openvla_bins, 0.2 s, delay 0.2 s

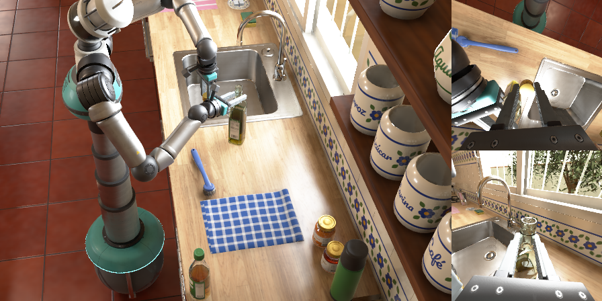R 52 -207 2070, 65 -36 66, 74 51 -45, 27. L -73 -203 2060, -4 62 78, -54 -67 51, 31. Camera 1599, 2 -69 -72

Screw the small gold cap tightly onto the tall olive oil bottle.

128 128 128 128 128 128 0 150 113 111 134 93 84 0
